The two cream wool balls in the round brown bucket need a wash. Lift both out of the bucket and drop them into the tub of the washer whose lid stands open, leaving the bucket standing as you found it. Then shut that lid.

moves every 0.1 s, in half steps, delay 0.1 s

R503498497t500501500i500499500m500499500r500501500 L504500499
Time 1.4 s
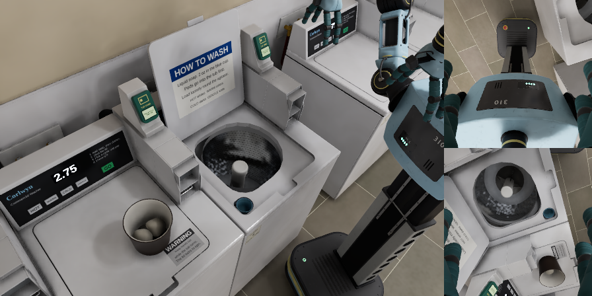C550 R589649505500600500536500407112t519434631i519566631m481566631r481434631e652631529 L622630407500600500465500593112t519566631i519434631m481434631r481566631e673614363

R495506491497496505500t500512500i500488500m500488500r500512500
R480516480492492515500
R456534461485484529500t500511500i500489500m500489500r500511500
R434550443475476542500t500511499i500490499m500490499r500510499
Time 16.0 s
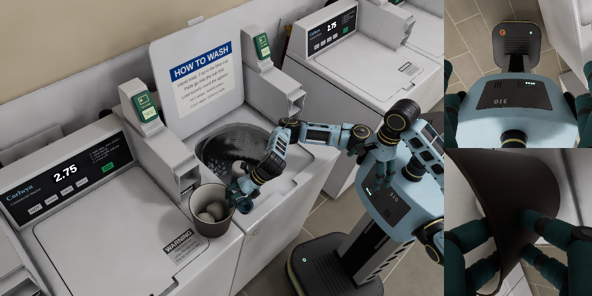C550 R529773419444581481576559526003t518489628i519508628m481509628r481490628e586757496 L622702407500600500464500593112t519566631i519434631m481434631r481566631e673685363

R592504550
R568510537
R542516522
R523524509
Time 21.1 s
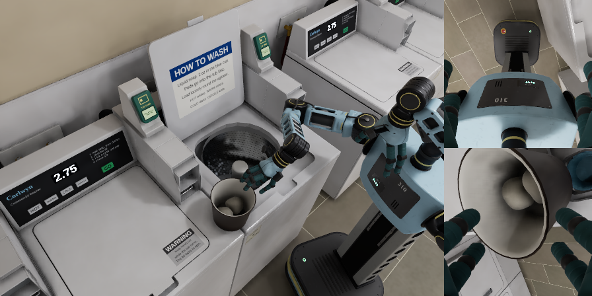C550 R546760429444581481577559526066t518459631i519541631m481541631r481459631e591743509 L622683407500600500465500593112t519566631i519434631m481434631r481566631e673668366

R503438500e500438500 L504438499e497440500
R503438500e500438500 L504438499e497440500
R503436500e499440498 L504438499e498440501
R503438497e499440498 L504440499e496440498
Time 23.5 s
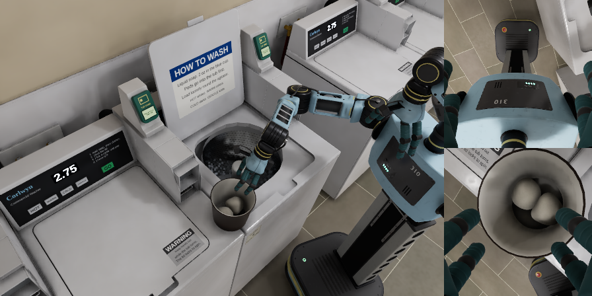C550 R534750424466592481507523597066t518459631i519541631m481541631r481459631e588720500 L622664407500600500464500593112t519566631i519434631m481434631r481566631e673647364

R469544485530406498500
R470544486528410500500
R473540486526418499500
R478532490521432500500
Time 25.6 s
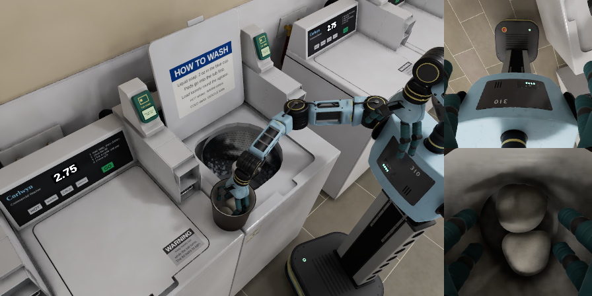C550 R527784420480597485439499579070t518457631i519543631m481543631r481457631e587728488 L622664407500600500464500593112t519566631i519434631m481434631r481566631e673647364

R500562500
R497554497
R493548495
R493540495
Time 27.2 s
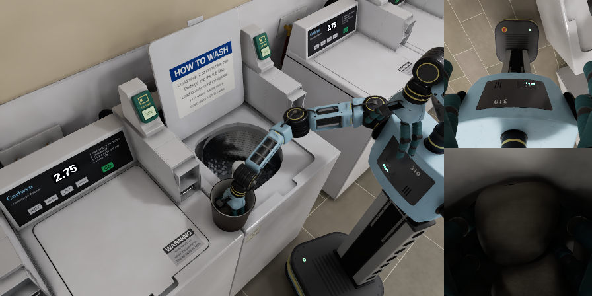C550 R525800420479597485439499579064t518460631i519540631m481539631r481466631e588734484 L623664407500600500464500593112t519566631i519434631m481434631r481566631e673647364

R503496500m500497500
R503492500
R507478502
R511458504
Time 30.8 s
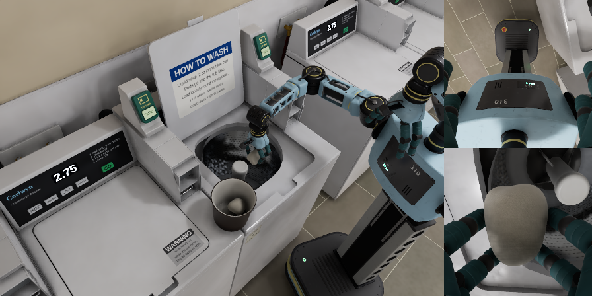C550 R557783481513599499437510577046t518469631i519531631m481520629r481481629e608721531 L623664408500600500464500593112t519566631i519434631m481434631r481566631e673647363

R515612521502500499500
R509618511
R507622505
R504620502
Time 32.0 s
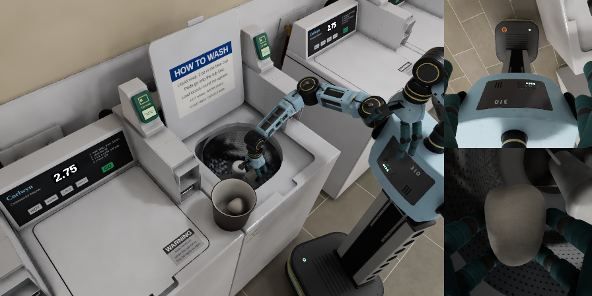C550 R560820486515599499437510577044t518469631i519530631m481520629r481482629e607732527 L623664407500600500464500593112t519566631i519434631m481434631r481566631e673647363

Rt500504500i500494499
R502496499t500499500i500501500m500501500r500499500
Rt500498500i500502500m500502500r500498500
Rt500496500i500504500m500505500r500495500
Rt500490500i500510500m500515501r500484501
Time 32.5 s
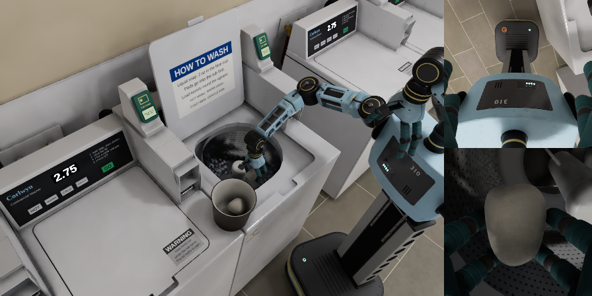C550 R559820486515599499437510577047t518468631i519531631m481521629r481481629e607732527 L622664407500600500464500593112t519566631i519434631m481434631r481566631e673647363

Rt500486500i500514500m500520502r500479502
Rt500491500i500509500m500518502r500481502
Rt500497500
Rr500494500
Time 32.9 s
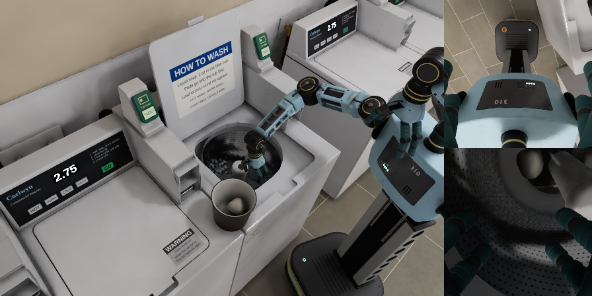C550 R559820486515599499437510577071t518455631i519543631m481538631r481463631e607731527 L622664407500600500464500593112t519566631i519434631m481434631r481566631e673647363

Rr500497500
hold
Rm500501500
R503496500
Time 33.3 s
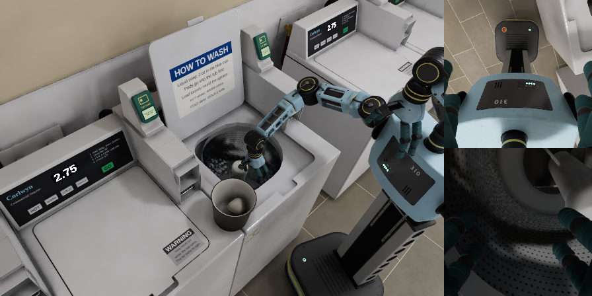C550 R559820486515599499437510577071t518456631i519543631m481543631r481457631e607731527 L622664407500600500464500593112t519566631i519434631m481434631r481566631e673647363

hold
R502484499
R502462499
R502428499501502502500
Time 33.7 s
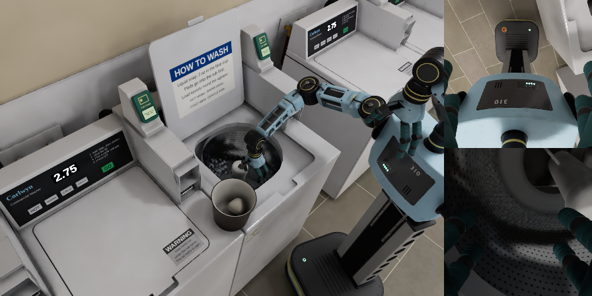C550 R559820486515599499437510577071t518456631i519543631m481543631r481457631e607731527 L622664407500600500464500593112t519566631i519434631m481434631r481566631e673647363

R503394497
R503368497
R502354496501502502500
R501350489
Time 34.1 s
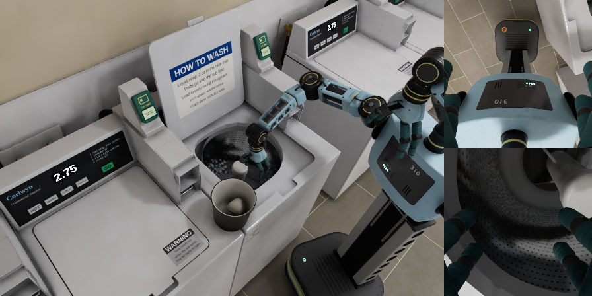C550 R559804486514599499438509578071t518456631i519543631m481543631r481457631e610725532 L622664407500600500464500593112t519566631i519434631m481434631r481566631e673647363

R498352479500502500500
R490358464500504503500e489470496
R485368448500508506500
R478376430501510507500
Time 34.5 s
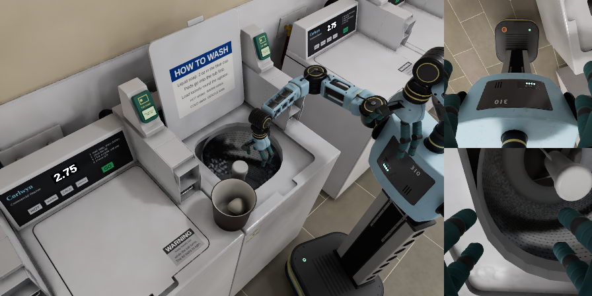C550 R558785484512599499438508578071t518456631i519543631m481543631r481457631e610721533 L623664408500600500464500593112t519566631i519434631m481434631r481566631e673647363

R472386411501512507500
R468394396499512508500
R464400386499512508500
R462412380501512510500
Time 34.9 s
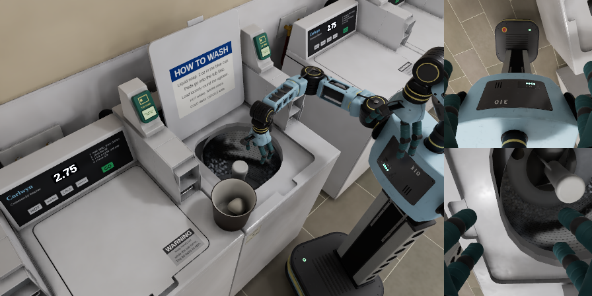C550 R554767472508600499443506582071t518456631i519543631m481543631r481457631e603719527 L623664408500600500464500593112t519566631i519434631m481434631r481566631e673647363

R456424377501512510500
R453444373499512511500
R447464369499512511500
R443484365498512513500
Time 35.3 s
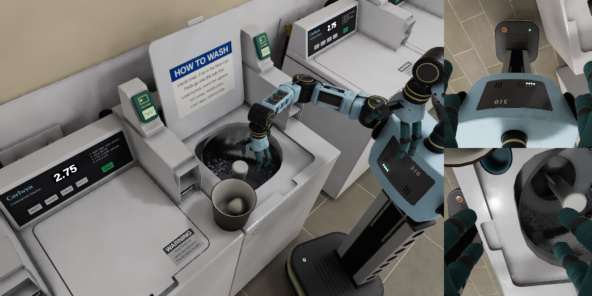C550 R547755454504600499448503585071t518456631i519543631m481543631r481457631e592718512 L622664407500600500464500593112t519566631i519434631m481434631r481566631e673647363

R438498361499512514500
R437514370499512514500
R441526387499510511500
R448536413499508508500
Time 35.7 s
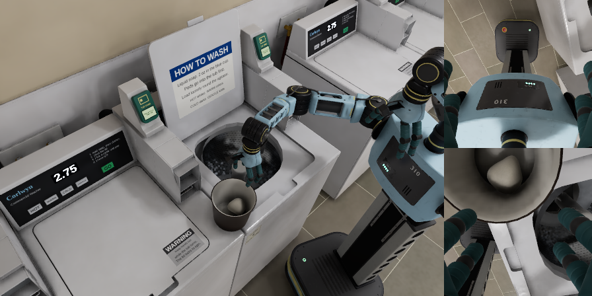C550 R537753434498600498453501588071t518456631i519543631m481543631r481457631e585716493 L622664407500600500464500593112t519566631i519434631m481434631r481566631e673647364

R454542442
R464540467
R479528484498500504500
hold
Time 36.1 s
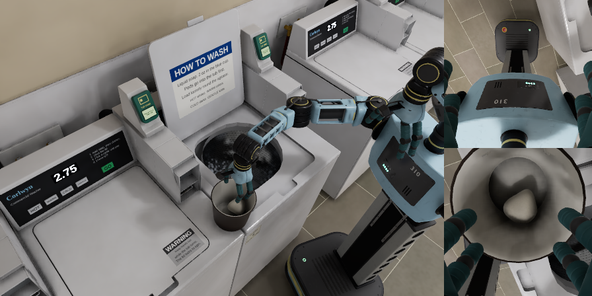C550 R530759422496600498456500590071t518456631i519543631m481543631r481457631e584716478 L623664407500600500464500593112t519566631i519434631m481434631r481566631e673647364

hold
R501502502
hold
hold
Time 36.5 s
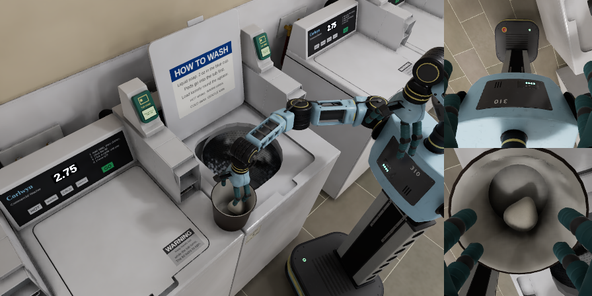C550 R528761422495600498456500590071t518456631i519543631m481543631r481457631e584717477 L623664407500600500464500593112t519566631i519434631m481434631r481566631e673647364

hold
R504498499499492498500
R507498499497484497500
R509500498498472494500
R512502498496464493500
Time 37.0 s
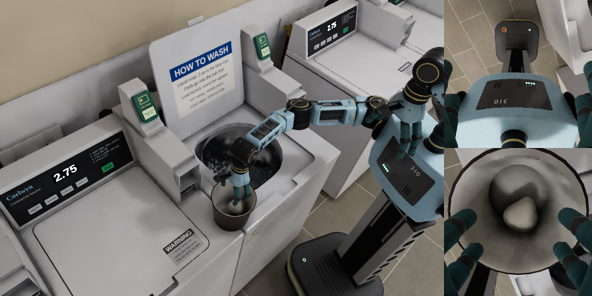C550 R528761422495600497454501589071t518456631i519543631m481543631r481457631e584717477 L622664407500600500464500593112t519566631i519434631m481434631r481566631e673647364

R512510498495460491500
R512520498494464492500
R509544498495474494500
R506568500
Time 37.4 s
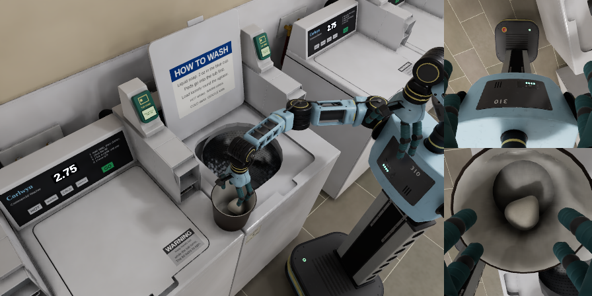C550 R530763421501600494436505577071t518456631i519543631m481543631r481457631e584718477 L623664407500600500464500593112t519566631i519434631m481434631r481566631e673647364

R504586499
R503594500
R504596502
R505594503
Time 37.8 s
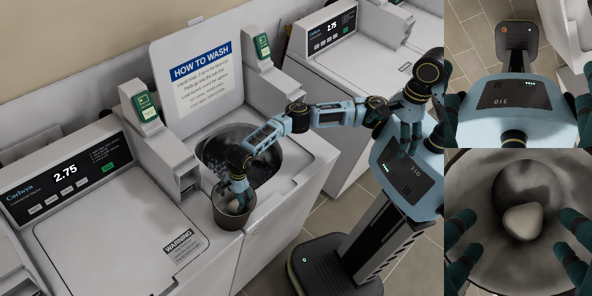C550 R530776421502600493433507574071t518456631i519543631m481543631r481457631e585724477 L622664407500600500464500593112t519566631i519434631m481434631r481566631e673647364

R507588505
R507582505
R510570505
R510560505
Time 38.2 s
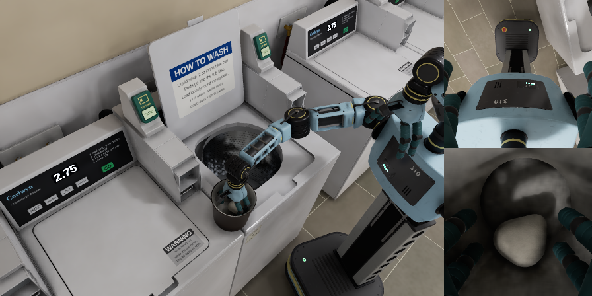C550 R530788422502600493433507574071t518456631i519543631m481543631r481457631e586728477 L623664407500600500464500593112t519566631i519434631m481434631r481566631e673647364

R512550505
R511544507
R510530505r500499500
hold
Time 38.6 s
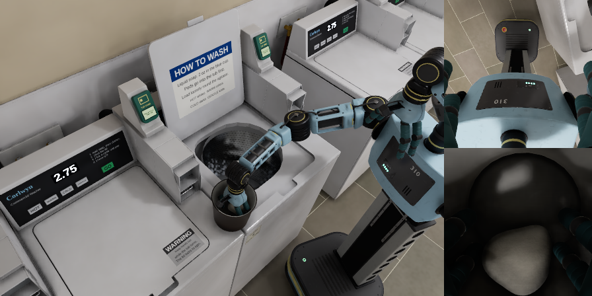C550 R531797423502600493433507574071t518456631i519543631m481543631r481457631e587732477 L622664407500600500464500593112t519566631i519434631m481434631r481566631e673647364

hold
hold
hold
R503502500
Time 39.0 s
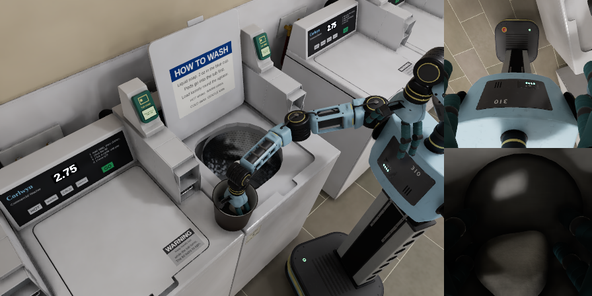C550 R532798423501600492433507574071t518456631i519543631m481543631r481457631e587733478 L623664407500600500464500593112t519566631i519434631m481434631r481566631e673647363

Rm500501499
hold
hold
Rt500509500i500490500m500491500r500510500
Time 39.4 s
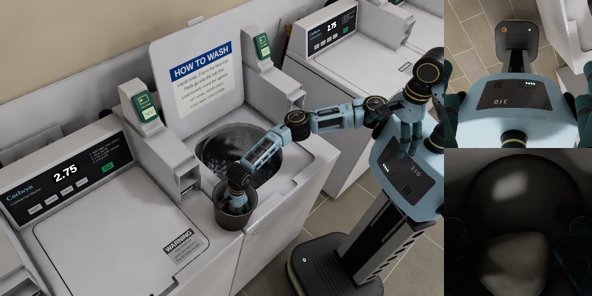C550 R532799423501600492433507574071t518456631i519543631m481543631r481457631e587733478 L623664407500600500464500593112t519566631i519434631m481434631r481566631e673647364

Rt500512500i500487500m500488500r500512500
Rt500511500i500488500m500488500r500512500
Rt500512500i500488500m500501500r500503500
Rt500501500i500498500m500496500r500504500
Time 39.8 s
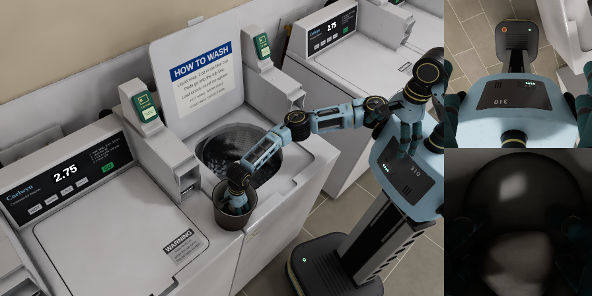C550 R532799423502600492433507574050t518466631i519533631m481536631r481464631e587733478 L622664407500600500464500593112t519566631i519434631m481434631r481566631e673647364

Rt500502499i500495499m500490499r500509499
Rt500503498i500491497m500483497r500515497
Rt500505498i500490497m500483497r500516497
Ri500493498
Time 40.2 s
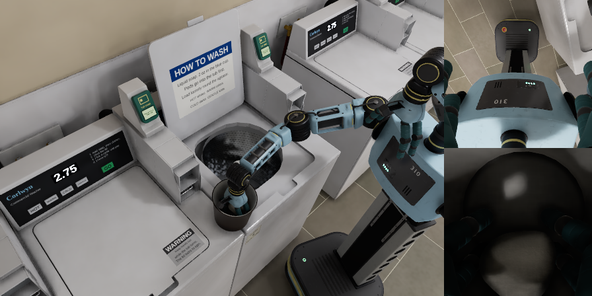C550 R532799423502600493433507574036t518472630i519524630m481535631r481467631e587733478 L623664407500600500464500593112t519566631i519434631m481434631r481566631e673647364

hold
Ri500499500r500513498
hold
hold
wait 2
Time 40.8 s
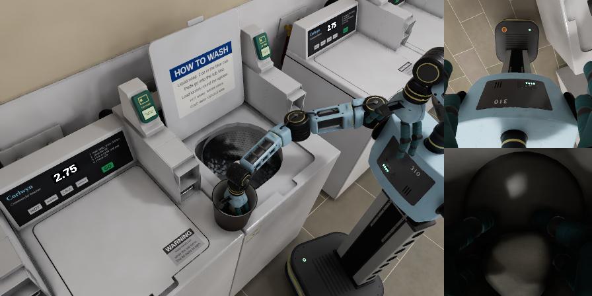C550 R532799423502600493433507574029t518475629i519519628m481533631r481469630e587733478 L623664407500600500464500593112t519566631i519434631m481434631r481566631e673647364

hold
hold
hold
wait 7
Rm500489498
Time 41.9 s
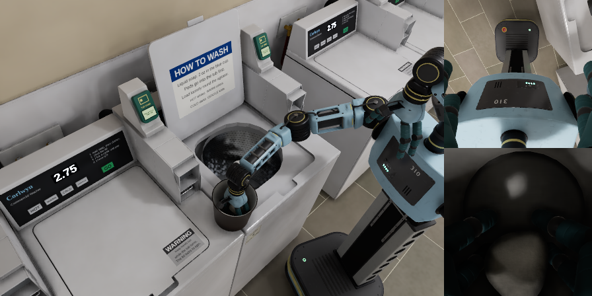C550 R532799423502600493433507574029t518475629i519519628m481530630r481471630e587733478 L623664407500600500464500593112t519566631i519434631m481434631r481566631e673647364

hold
hold
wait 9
R503498500
hold
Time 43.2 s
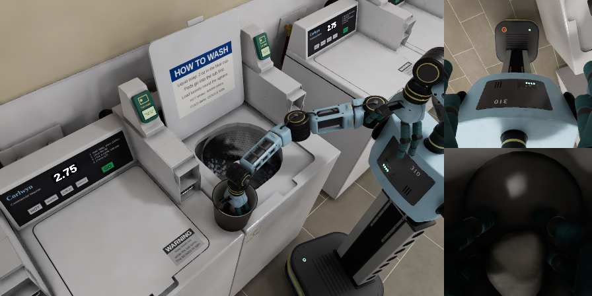C550 R532799423502600493433507574029t518475629i519519628m481529630r481471630e587733478 L623664407500600500464500593112t519566631i519434631m481434631r481566631e673647364

hold
hold
hold
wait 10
R503496500
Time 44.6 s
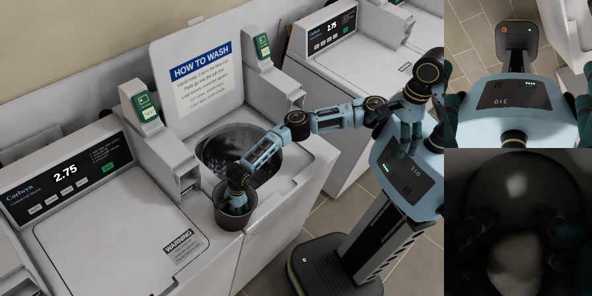C550 R532799423502600493433507574029t518475629i519519628m481529630r481472630e587733478 L623664407500600500464500593112t519566631i519434631m481434631r481566631e673647364

hold
R502488499
R499474496
R495452494
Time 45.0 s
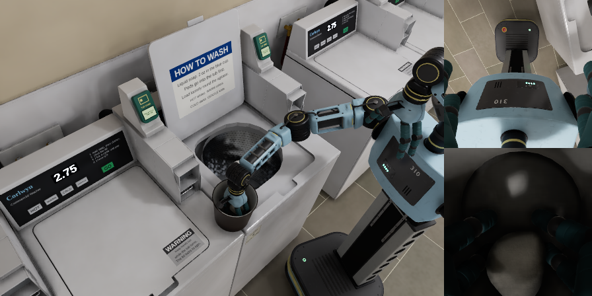C550 R532798423502600493433507574029t518475629i519519628m481529630r481472630e587732478 L622664407500600500464500593112t519566631i519434631m481434631r481566631e673647364

R492430491
R494418492503500500500
R496422493
R500434494
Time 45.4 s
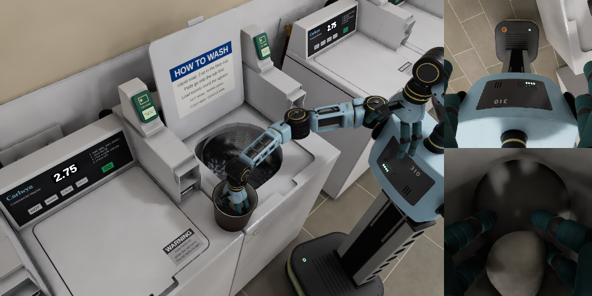C550 R530789422502600493433506574029t518475629i519519628m481529630r481472630e586729477 L622664407500600500464500593112t519566631i519434631m481434631r481566631e673647364

R502458496
hold
hold
hold
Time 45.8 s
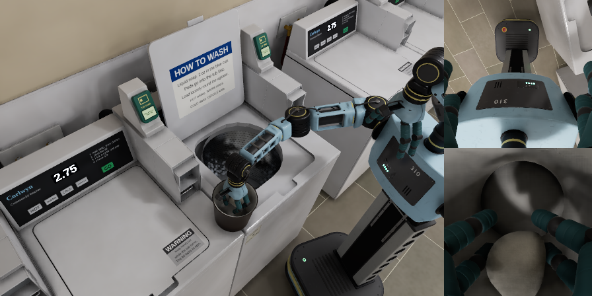C550 R530782421502600494433506574029t518475629i519519628m481529630r481472630e585725477 L623664407500600500464500593112t519566631i519434631m481434631r481566631e673647364

hold
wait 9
R504474499t500497501i500504501m500495499r500504499
R504448499497500500500t500499501i500501501m500492499r500507499
R504412499t500501500m500491498r500508498
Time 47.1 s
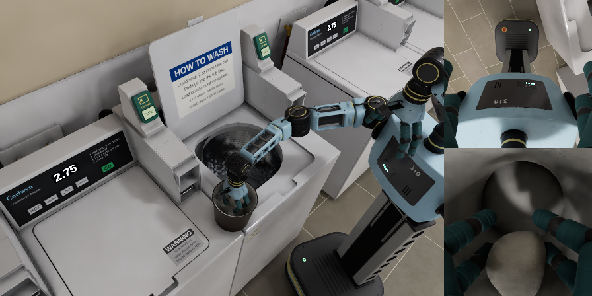C550 R530781421502600494433506574031t518473630i519521629m481529630r481471630e585725476 L622664407500600500464500593112t519566631i519434631m481434631r481566631e673647364

R504390502497502500500i500498499r500509498
R508382512500506500500i500498499m500491498
R512390524500512497500
R521420550503524495500
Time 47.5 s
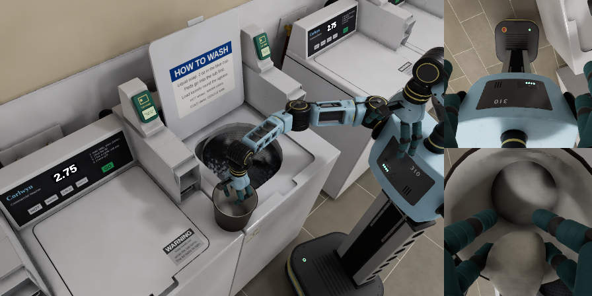C550 R530765422502600492434507575028t518475630i519520628m481529630r481472630e584719478 L623664407500600500464500593112t519566631i519434631m481434631r481566631e673647364

R529450575504536492500
R535474591505542490500
R538486601505548490500
R542498606507548489500
